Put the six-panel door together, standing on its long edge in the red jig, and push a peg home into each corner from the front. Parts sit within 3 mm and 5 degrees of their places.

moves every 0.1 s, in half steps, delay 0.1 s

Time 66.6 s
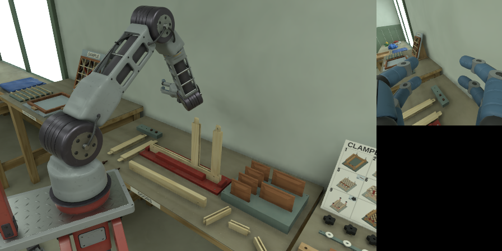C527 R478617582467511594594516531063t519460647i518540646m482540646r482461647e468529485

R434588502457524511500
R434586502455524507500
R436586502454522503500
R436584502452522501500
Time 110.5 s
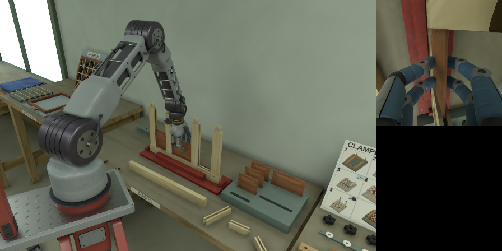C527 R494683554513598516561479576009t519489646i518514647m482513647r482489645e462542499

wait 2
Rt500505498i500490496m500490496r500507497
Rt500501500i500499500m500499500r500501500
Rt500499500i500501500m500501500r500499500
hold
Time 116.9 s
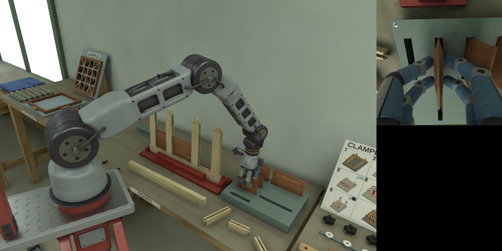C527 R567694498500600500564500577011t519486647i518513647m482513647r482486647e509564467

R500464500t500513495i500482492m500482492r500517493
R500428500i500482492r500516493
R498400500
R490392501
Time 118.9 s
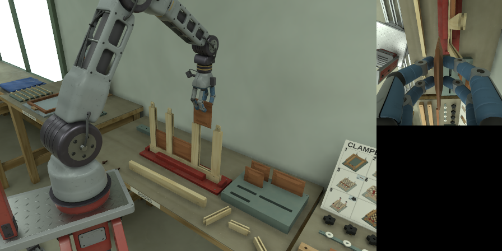C527 R515613519500600501564499577009t519487646i518512647m482512646r482487646e458505458

R539510569
R537514551
R522512528
R507504509
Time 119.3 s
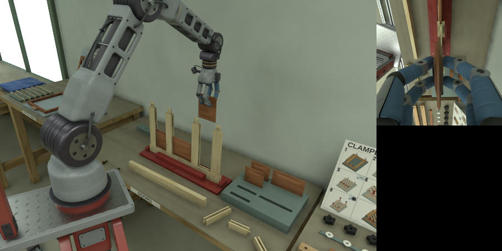C527 R522614532500600500564500577009t519487646i518512647m482512646r482487646e464513468

hold
hold
R500520502500500502500
R500540502498498502500
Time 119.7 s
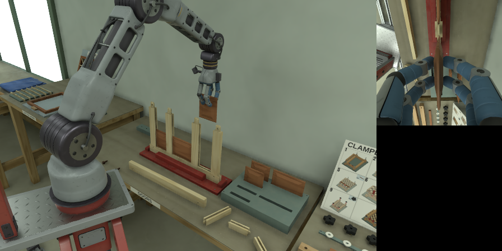C527 R522616532500600501564500577009t519487646i518512647m482512646r482487646e465514468

R500546502498498502500
R500538500
R502536500
R500532500
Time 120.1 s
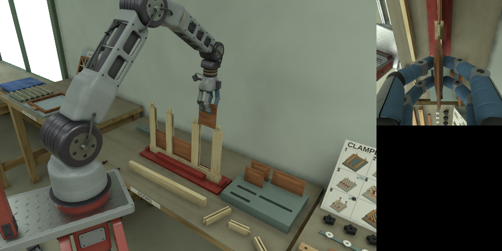C527 R523624532499600500563501578009t519487646i518512647m482512646r482487646e467516470

R500520500
hold
hold
hold
R500528500
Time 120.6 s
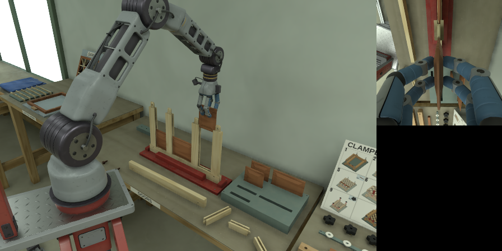C527 R523627532499600500563501578009t519487646i518512647m482512646r482487646e468518472

R498558500502500498500
R498578498511500491500
R496578496519500485500
R496580494521500481500
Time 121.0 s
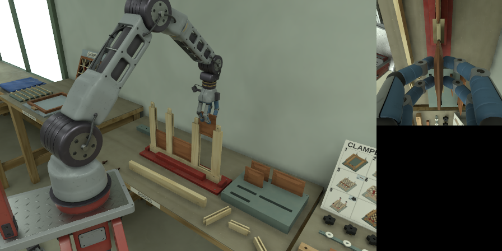C527 R522637532501600503563497578009t519487646i518512647m482512646r482487646e470520473

R496582496521500481500
R496586498517500487500t500512495r500514495
R500592498
R500596498504500498500
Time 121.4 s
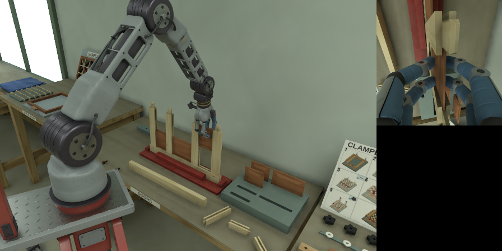C527 R522657531513598517562479576008t519488646i518513647m482513647r482488645e473525477

R500594500502500498500
R500586500
R500572500
R500554500
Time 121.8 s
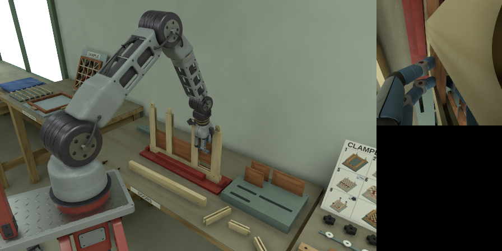C527 R522676531513598517561478576008t519489646i518513647m482513647r482488645e479537483

R500540500
R500522500
hold
Rt500510496i500481491r500512496
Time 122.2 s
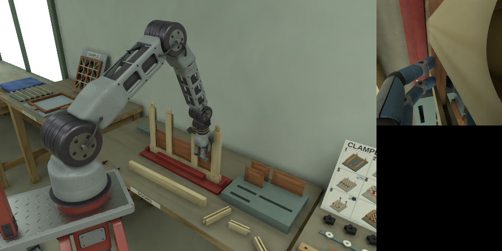C527 R522683531514598518561478576008t519489646i518513647m482513647r482488645e481541485

hold
Rt500508497i500485494m500486494r500509497
Rt500503499i500495498m500495498r500503499
Rt500499500i500501500m500501500r500499500
hold
Rt500499500
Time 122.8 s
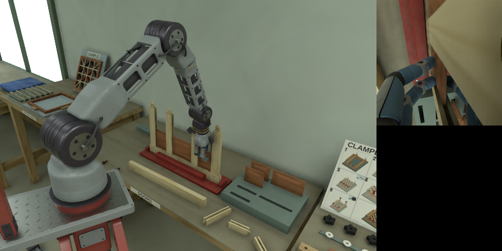C527 R522683531514597518561478576012t519487646i518515648m482515647r482487646e481541485

R500500500t500499500i500500499m500500499r500499500
Rt500497500i500502500m500502500r500497500
Rt500492500i500508499m500508499r500492500
Rt500489500i500510499m500511499r500489500
Rt500488500i500511499m500511499r500488500
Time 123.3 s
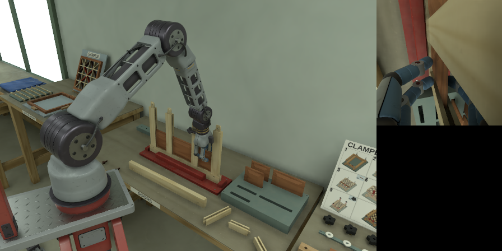C527 R522683531514597518561477576026t519479646i518521647m482521647r482480646e481541485

Rt500491501i500509500m500509500r500490501
Rr500494501
Rt500498500
hold
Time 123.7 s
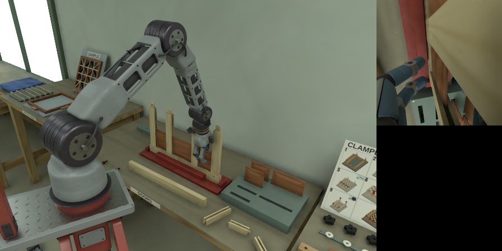C527 R522683531514597518561477576043t519470647i518530647m482529646r482470647e481541485

R500496500
R500474500
R498450498
R485430483
R470428464
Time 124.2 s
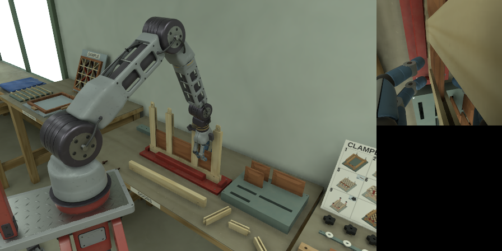C527 R522676531514597518561477576043t519470646i518530647m482530646r482470647e478533482

R456448437
R451478419
R474504404498498504500
R507520400496496504500
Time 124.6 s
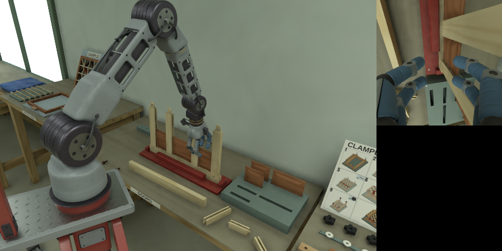C527 R514667519514597518561477576043t519470646i518530647m482530646r482470647e473524475

R537532402496496506500
R550536409498496506500
R560540412500496504500
R558540410500496502500
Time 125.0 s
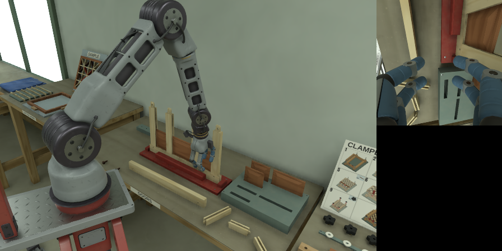C527 R521674497510598517560481578043t519470646i518530647m482530646r482470647e486526464

R558540410502494502500
R556540412
R556540412504496498500
R558540412504496496500
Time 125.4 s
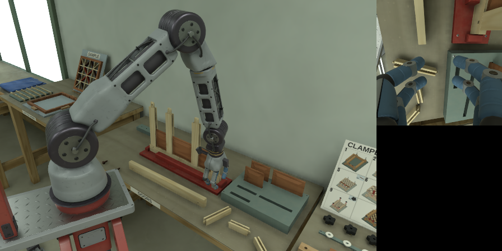C527 R533682478508598518558481579043t519470646i518530647m482530646r482470647e499533451

R558540410506496494500
R556540414507496492500
R556540414505494488500
R552542419503494488500
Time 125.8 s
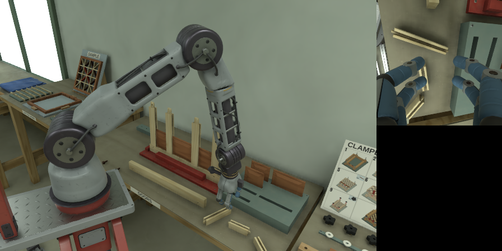C527 R545691459511597523555474580043t519470646i518530647m482530646r482470647e509542436

R536548444503496490500
R516550475
R504534494
hold
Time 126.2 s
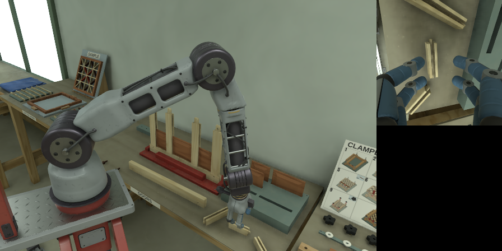C527 R551701449516595525552470580043t519470646i518530647m482530646r482470647e515550431

hold
hold
hold
hold
R502516500t500503500i500496500m500497500r500504500
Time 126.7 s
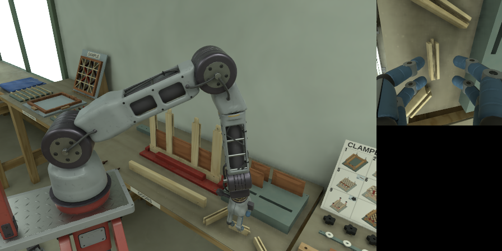C527 R551701449516595525551470580043t519470646i518530647m482530646r482470647e515550431

R502532500t500504500i500495500m500495500r500505500
R500542502t500504500i500495500r500505500
R498542500t500504500i500495500m500495500r500505500
R500534500t500504500i500495500m500495500r500505500
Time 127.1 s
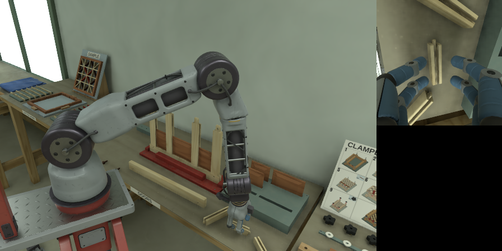C527 R551708449516596525551470580035t519474646i518525647m482525646r482475647e518557431

R502522500t500504500i500495500m500495500r500505500
Rt500504500i500495500m500495500r500505500
R500502500t500504500i500495500m500495500r500505500
Rt500504500i500494500m500495500r500505500
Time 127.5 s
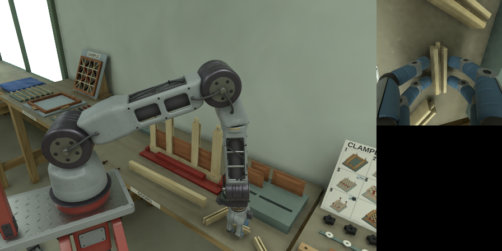C527 R551712449516596525551470580024t519479646i518519647m482519646r482481647e519560431

Rt500504500i500494500m500495500r500505500
Rt500504500i500499500m500500499r500501500
Rt500502499i500495498m500495498r500506498
Rt500506497i500488495m500489496r500512495
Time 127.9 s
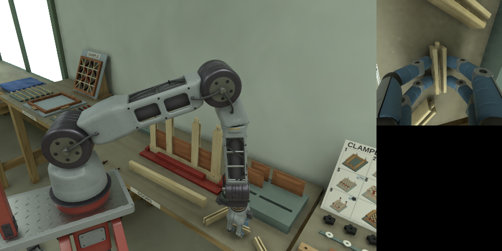C527 R551712449516595525551470580018t519483647i518517648m482518647r482482647e519560431

Rt500510495i500482492m500483493r500518492
R500494500t500511496m500484494
R500466502i500485494
R496436506
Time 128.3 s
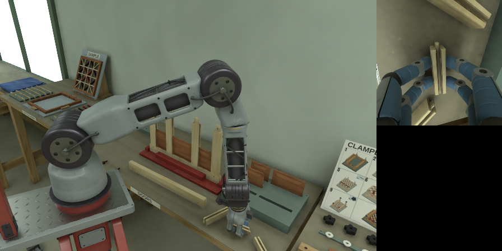C527 R551711449516595525552470580015t519483646i518514646m482515646r482484646e518558431

R485418521500500504500
R469416540500502506500
R456430559499502508500
R445446572499502510500
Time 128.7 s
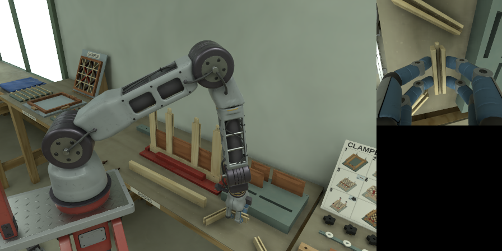C527 R547694455514596525553472580015t519483646i518514646m482515646r482484646e510542436

R443454578499500510500
R441454578501500510500
R441454578501500508500
R440454580501502508500
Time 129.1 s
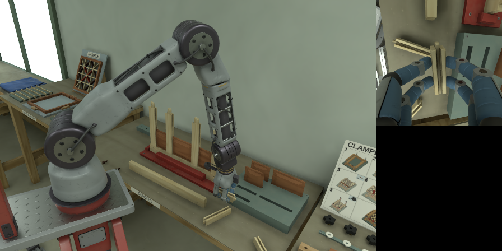C527 R535684472508597525555475580015t519483646i518514646m482515646r482484646e500532448

R440454580501500508500
R443454578501500508500
R441454578501500508500
R441456578501500508500
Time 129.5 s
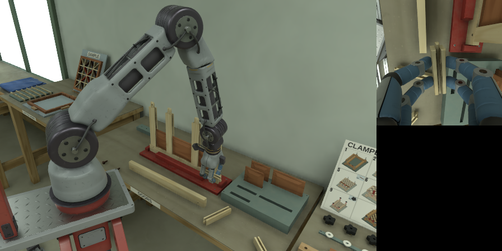C527 R524675487503597525556477580015t519483646i518514646m482515646r482484646e491526455

R440454580501500508500
R442454580500500506500
R442454580500498506500
R443454578500498506500
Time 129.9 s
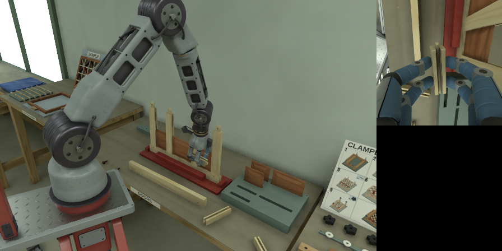C527 R511666503499597525557480580015t519483646i518514646m482515646r482484646e479520463

R443454578499500508500
R442454580498500506500
R442454580496500504500
R440452580496500504500
